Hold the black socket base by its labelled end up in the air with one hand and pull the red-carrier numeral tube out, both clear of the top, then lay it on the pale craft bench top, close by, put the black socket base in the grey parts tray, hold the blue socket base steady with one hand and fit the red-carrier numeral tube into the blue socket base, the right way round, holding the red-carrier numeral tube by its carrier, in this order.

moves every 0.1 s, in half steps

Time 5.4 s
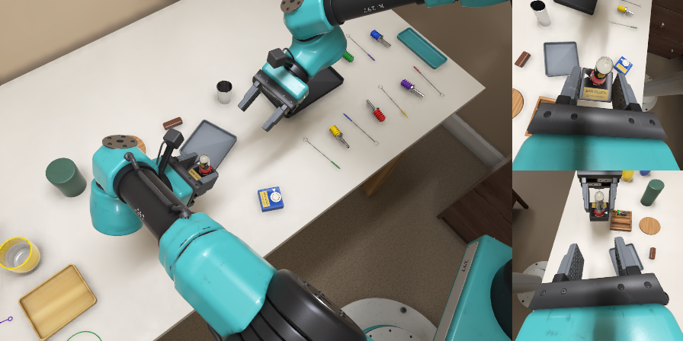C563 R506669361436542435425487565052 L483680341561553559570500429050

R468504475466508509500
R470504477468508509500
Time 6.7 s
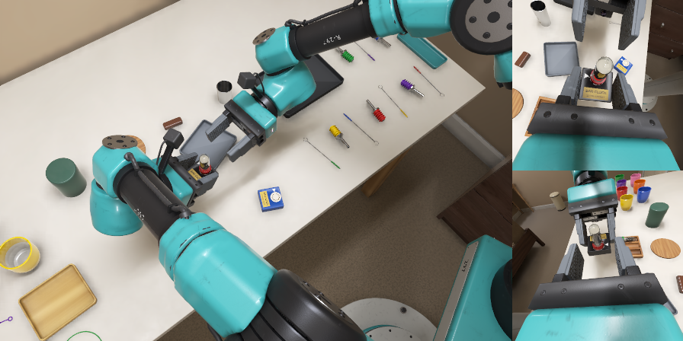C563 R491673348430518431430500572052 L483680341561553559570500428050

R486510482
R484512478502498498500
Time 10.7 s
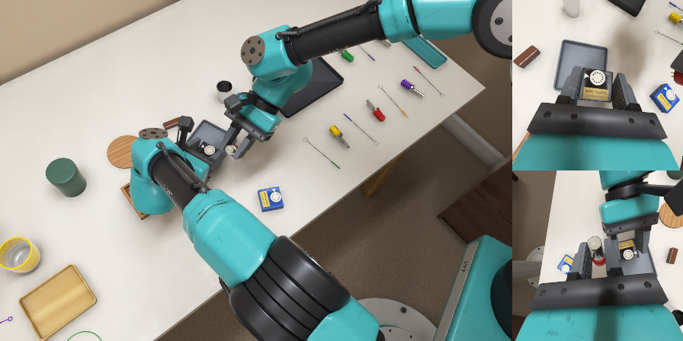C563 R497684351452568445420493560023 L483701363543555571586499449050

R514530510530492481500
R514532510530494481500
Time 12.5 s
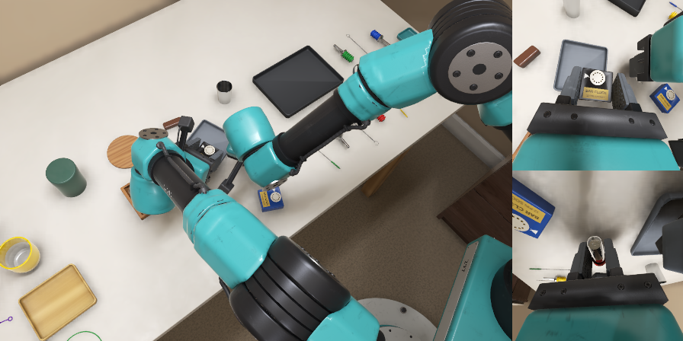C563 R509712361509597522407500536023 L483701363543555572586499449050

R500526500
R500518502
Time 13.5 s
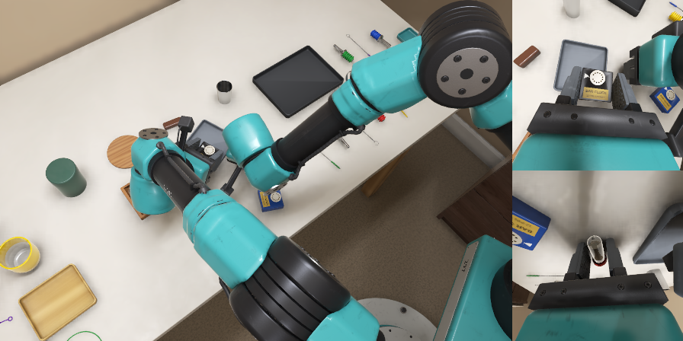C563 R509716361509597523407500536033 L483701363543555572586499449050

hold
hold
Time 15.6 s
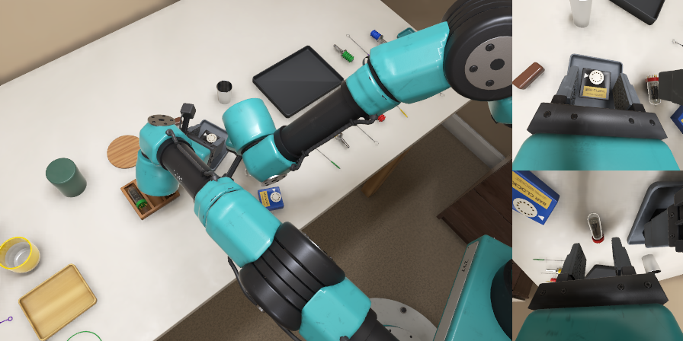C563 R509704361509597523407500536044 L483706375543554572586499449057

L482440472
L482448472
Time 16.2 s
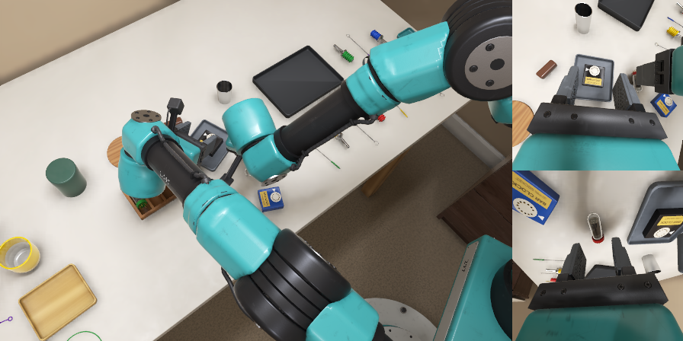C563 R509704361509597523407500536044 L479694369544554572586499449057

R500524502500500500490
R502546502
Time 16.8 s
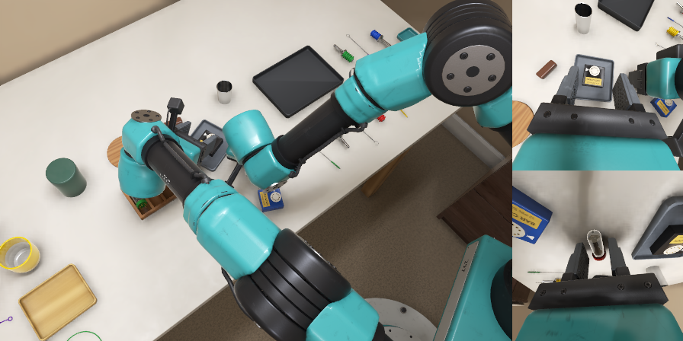C563 R509715361509597523407500536034 L479694369544554572586499449057

R500512500
hold
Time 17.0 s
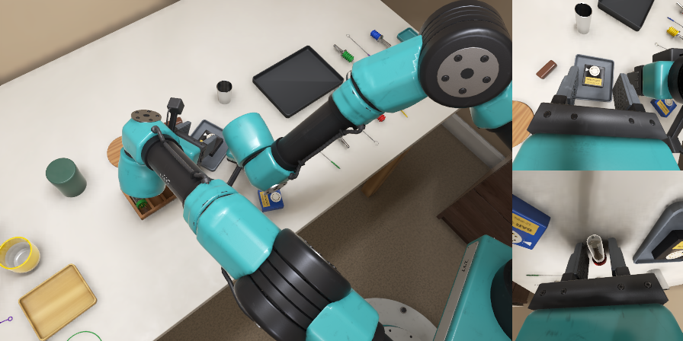C563 R509716361509597523407500536034 L479694369544554572586499449057

hold
R500500500498500500466
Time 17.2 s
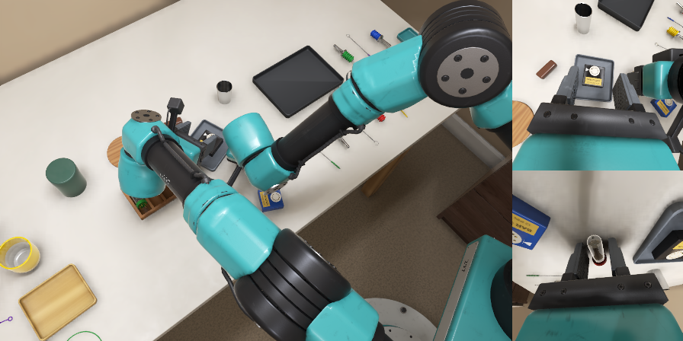C563 R509716361509597522407500536033 L479694369544554572586499449057

hold
hold
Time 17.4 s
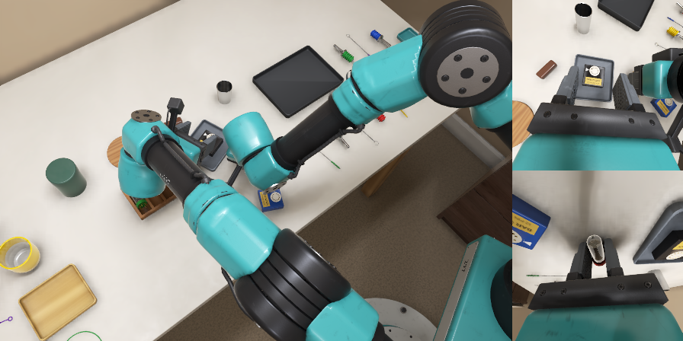C563 R509716361509597522407500536023 L479694369544554572586499449057

hold
R500496500
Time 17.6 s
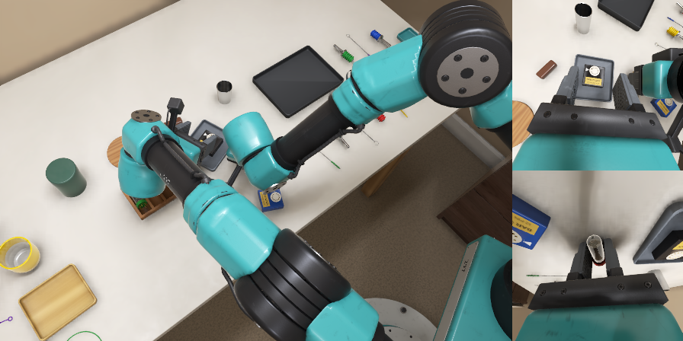C563 R509716361509597522407500536023 L479694369544554572586499449057

R500478500500500502500
R500460500498502504500 L502500496500502500506
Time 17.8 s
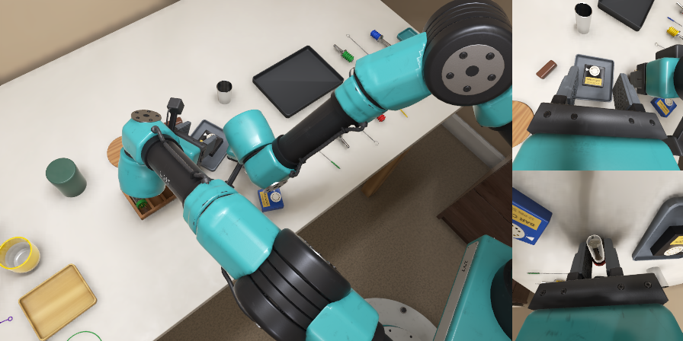C563 R509713361508597522407499536023 L479694369544554572586499449058

R500462500492504508500 L512502484500510500500
R500478498484506514500 L525506470500522500500
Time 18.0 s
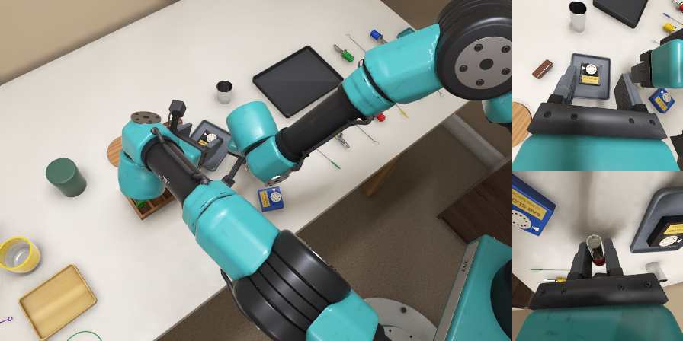C563 R509709361504598517407497538023 L481694367547554570583499444063

R500488498478510518500 L533510461500530500500
R500494498474512522500 L539514455500534500500
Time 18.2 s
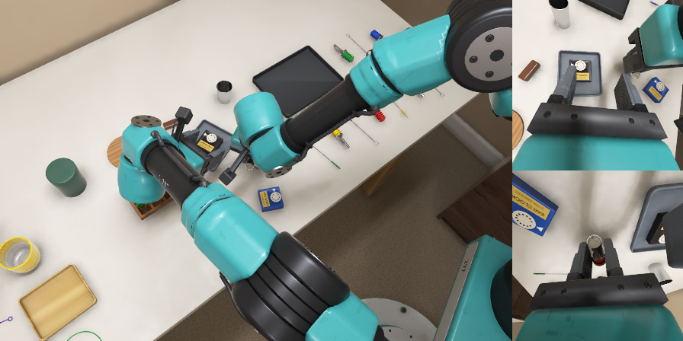C563 R509708361498600508409494542023 L485696362555554564576500435063

R500496498474512524500 L541512451500536498500
R500496498474512524500 L539512451500536498500
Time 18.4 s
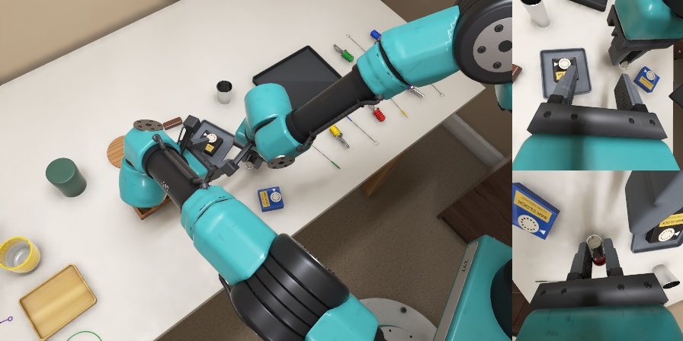C563 R509708361489599499412491547023 L489697357563554556566499425063

R500496500472512526500 L539514449500538500500
R502496500472512524500 L541514449500538500500
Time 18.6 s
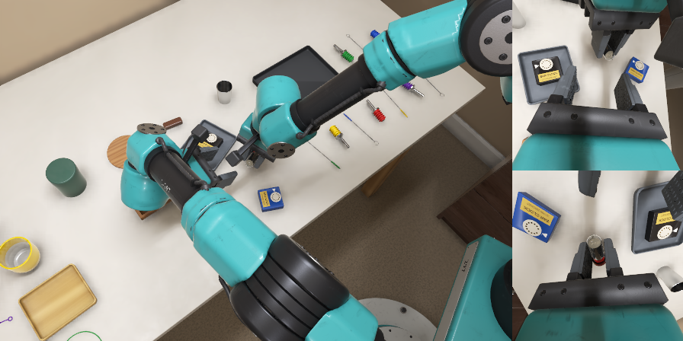C563 R509708361479597489415488552023 L493699351570554547555500417063

R502496498474510524500 L539512451500538498500
R500494498474510524500 L539512449500536498500
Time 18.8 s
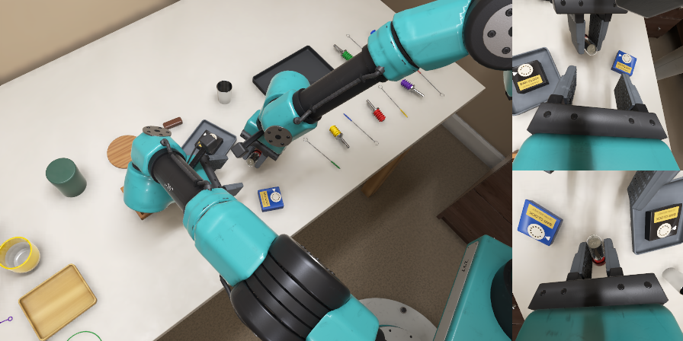C563 R509707360470593480419486556023 L497700346576553537543500410063

R500494500472512524500 L537514451500536500500
R500494500472512524500 L533510455500532500500
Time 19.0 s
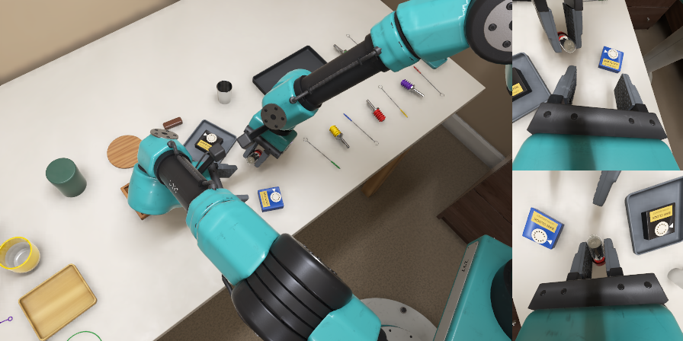C563 R509707360461588473423485562023 L501701341580553527531500405063

R500494498472512524500 L527508464500526498500
R500494498472510524500 L518506476500518498500
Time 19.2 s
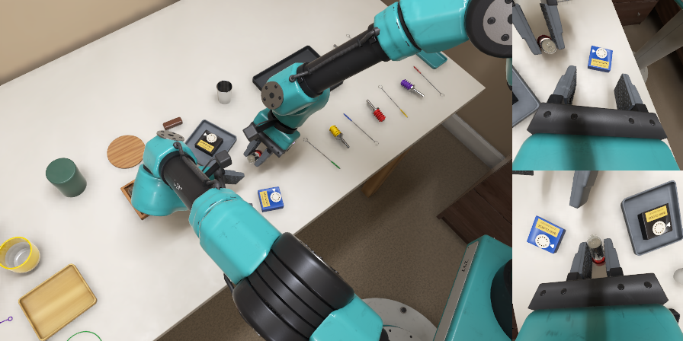C563 R509706360452581466427485567023 L504702337583553520523500403063

R500494500472510524500 L510504488500510500500
R502492500472510524500
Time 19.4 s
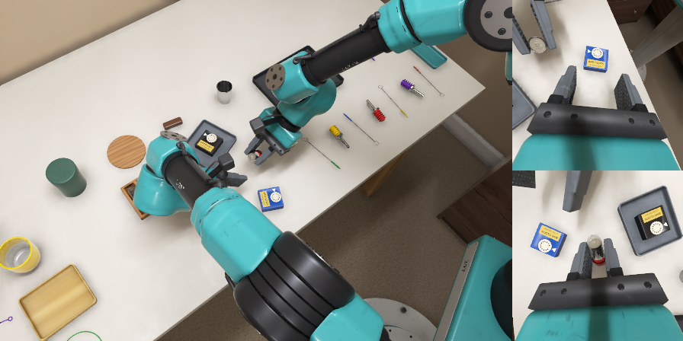C563 R509705360444573461431485571023 L505702336583553518521500402063

R502492500472510524500 L500500500
R502492500470510525500
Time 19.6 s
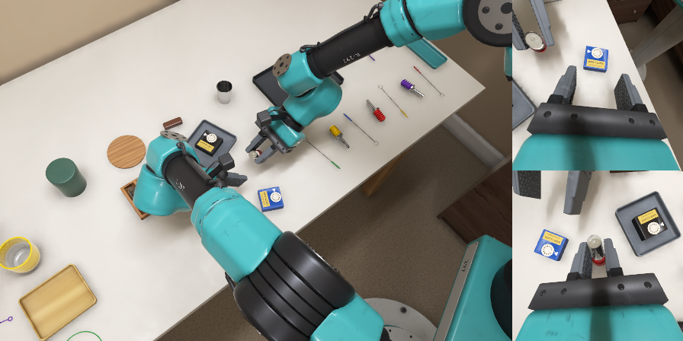C563 R509704360436563456436487575023 L505702336583553518521500402063

R502492500470512525500
R502492502472512526500
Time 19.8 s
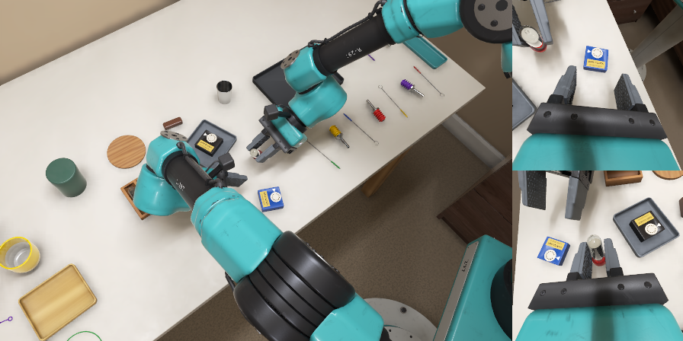C563 R509703360428552454441489580023 L505702336583553518521500402063

R502492500472510526500
R502492500472510524500
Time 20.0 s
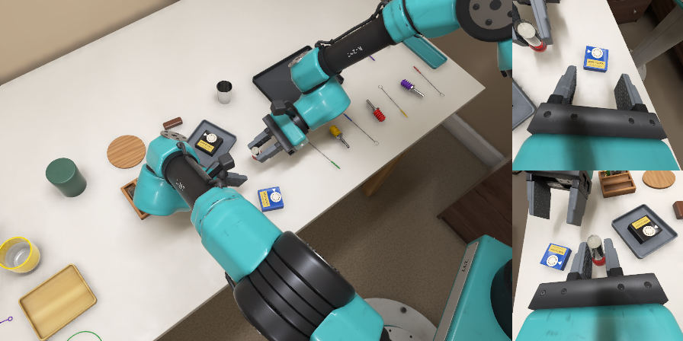C563 R509702360422540452445492583023 L505702336583553518521500402063

R504492502474510524500
R504492502476510522500
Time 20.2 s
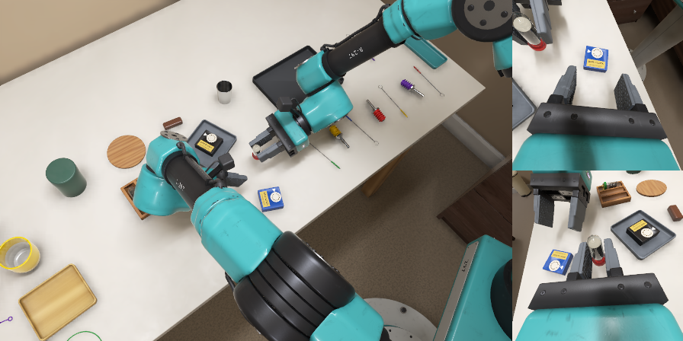C563 R510701361417529452449496586023 L505702336583553518521500402063

R502494502480508518500
R502496502484506514500
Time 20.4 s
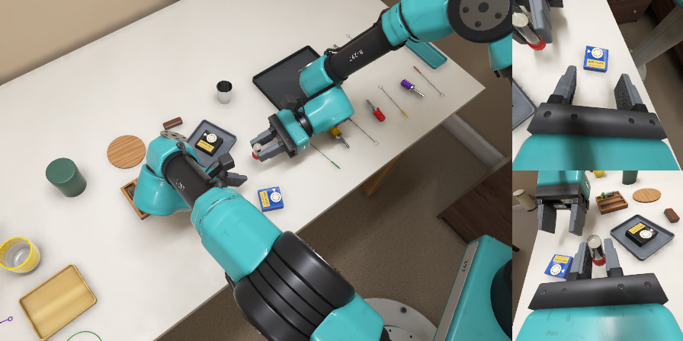C563 R510701361414521453452499588023 L505702336583553518521500402063

R502498500490502508500
hold
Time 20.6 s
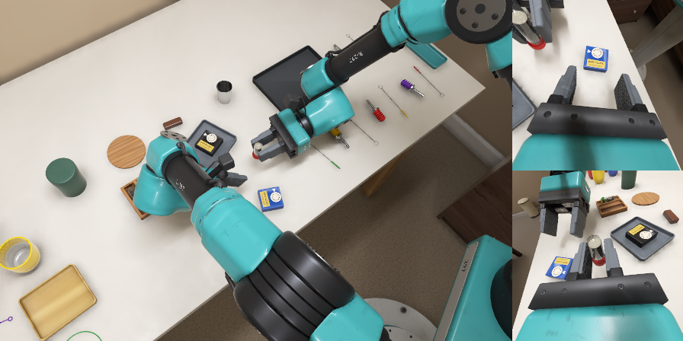C563 R510700361414517453452501588023 L505702336583553518521500402063

hold
hold
R511506470
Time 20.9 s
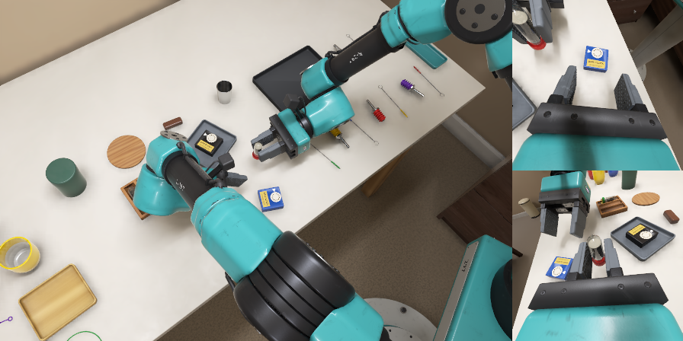C563 R510700361414517453452501588023 L505702336583553518521500402063

R521510440
R523510426500498500500
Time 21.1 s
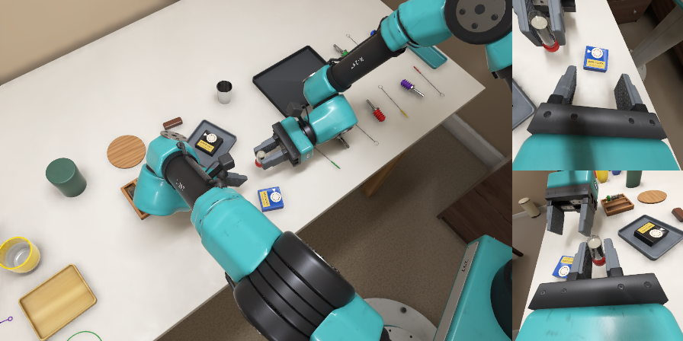C563 R512701355413517453452500588023 L505702336583553518521500402063

R525512424
R523512430
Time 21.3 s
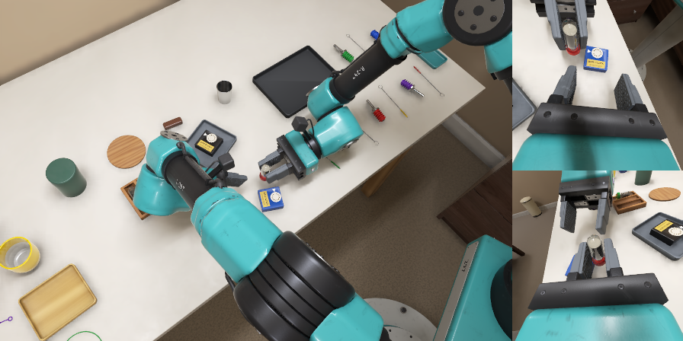C563 R515703346414517452452500587023 L505702336583553518521500402063

R519510446500498500500
R513508464
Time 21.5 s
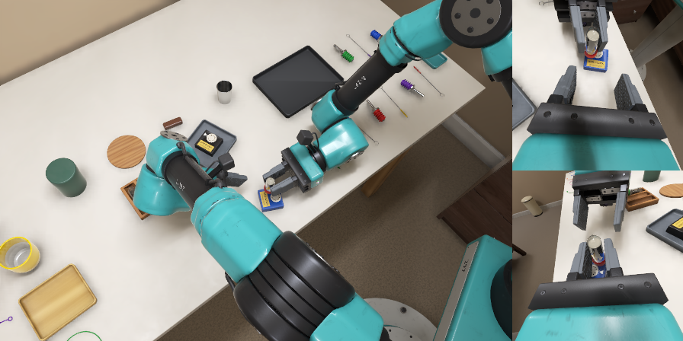C563 R517704340414518452451500587023 L505702336583553518521500402063

R506510482
R502510492
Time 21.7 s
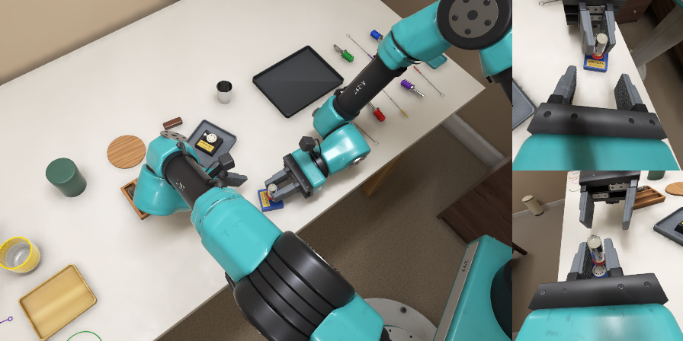C563 R518705338414518452451500587023 L505702336583553518521500402063

R500512498
R500512500
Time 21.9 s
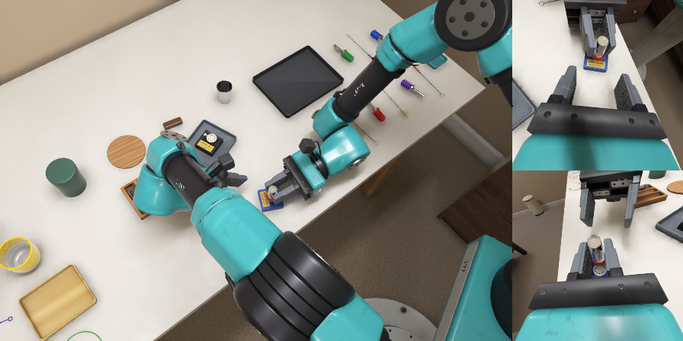C563 R518706338414517452451500587023 L505702336583553518521500402063

R500512500
hold
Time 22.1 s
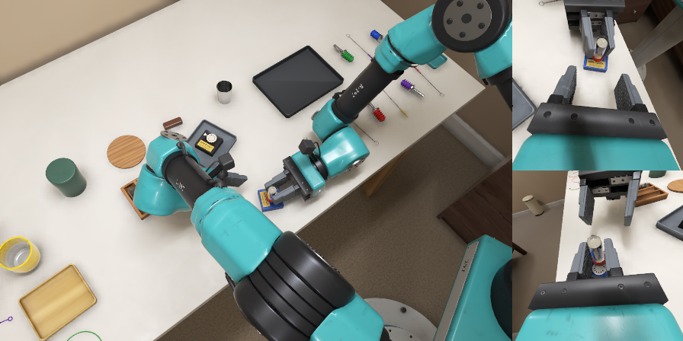C563 R518707338414517451451500587023 L505702336583553518521500402063

hold
R500504500 L500500496
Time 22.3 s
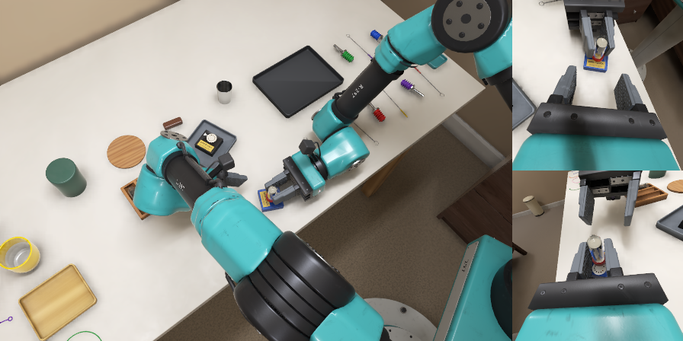C563 R518707338414517451451500587023 L505702336583553518521500402063

R500504500502500498535 L500500492500498500500
R500502500
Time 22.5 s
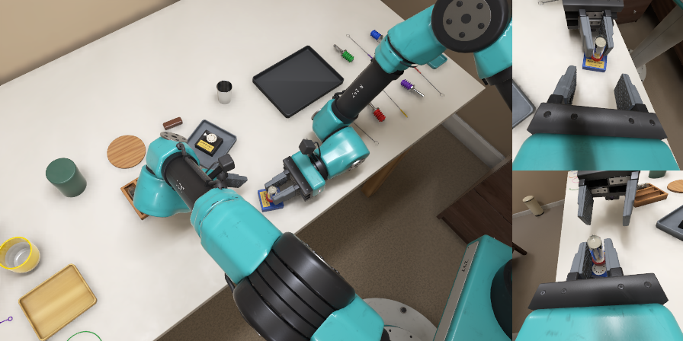C563 R518707338414517451451500587023 L505702335583553518521500402063

hold
R500500500500500500500
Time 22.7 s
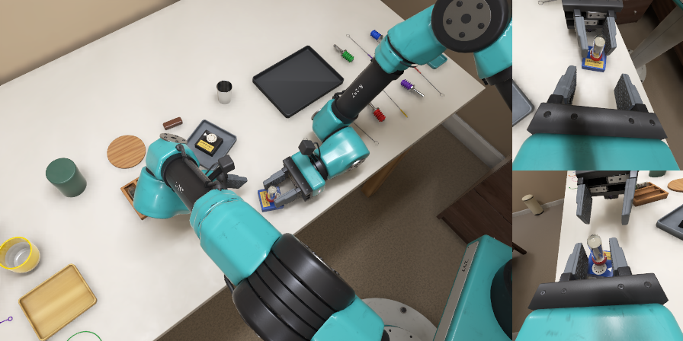C563 R518707338414518452451500587041 L505702335583553518522500402063

hold
hold
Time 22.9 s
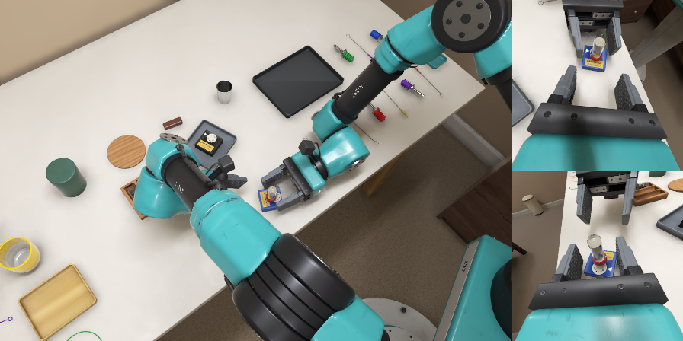C563 R518707338414517451451500587058 L505702335583553518522500402063

R500500502500500498500
R502496506504502490500
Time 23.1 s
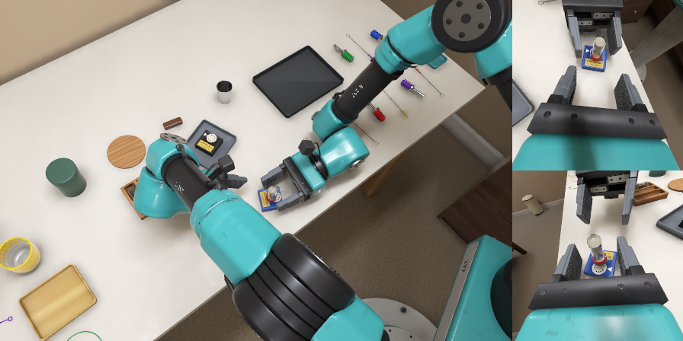C563 R518707338414518452451500587058 L505702335583553518522500402063

R502492512510502482500
R502490516512502476500
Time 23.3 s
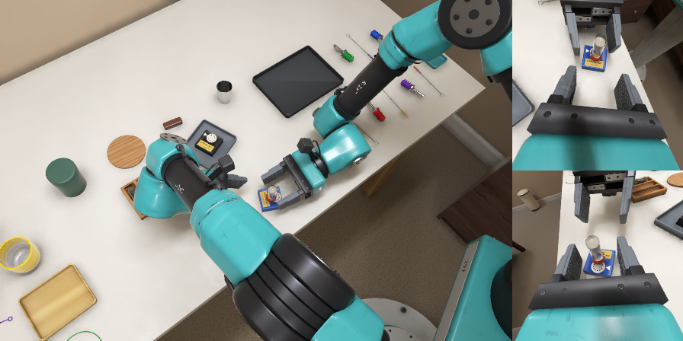C563 R518706339415525453452500587058 L505702335583553518522500402063

R502490518514504476500
R504492514512504480500
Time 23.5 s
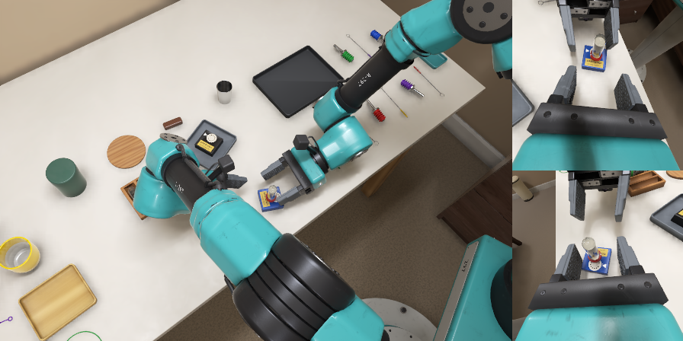C563 R518705341417535456453500588058 L505702335583553518522500402063

R504494510508502484500
hold
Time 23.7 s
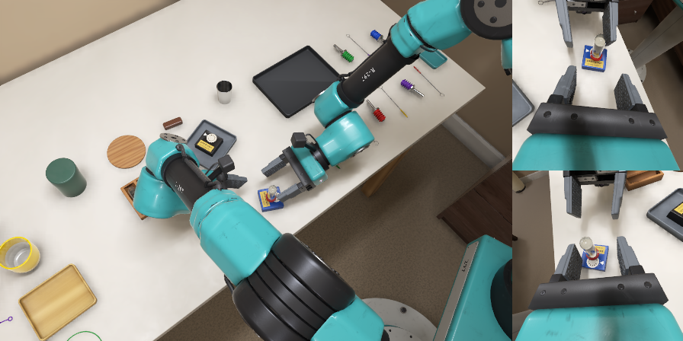C563 R519705342419541457453500588058 L505702335583553518522500402063

hold
hold
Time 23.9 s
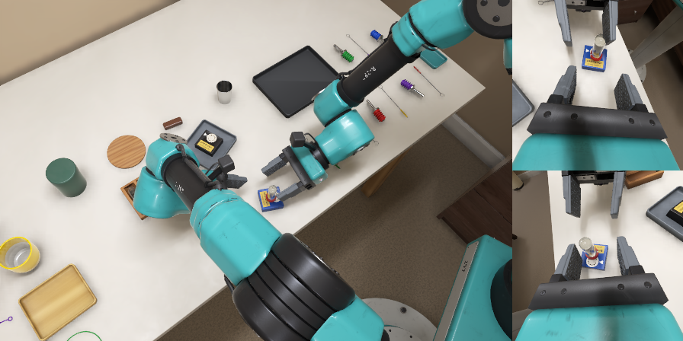C563 R519705342420542458453500589058 L505702335583553518522500402063

hold
R496506486500498500500
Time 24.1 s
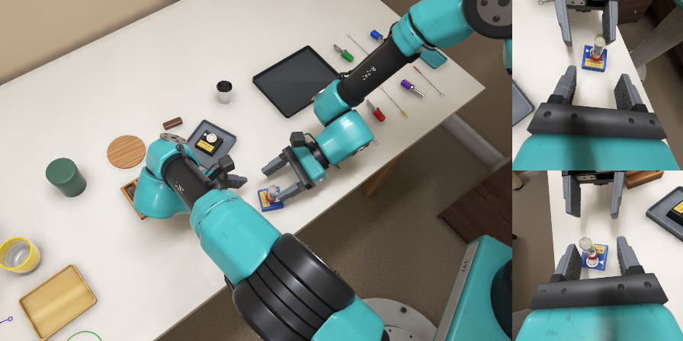C563 R519705342420542458453500588058 L505702335583553518522500402063

R494514472500496500477
R492514472500496500500
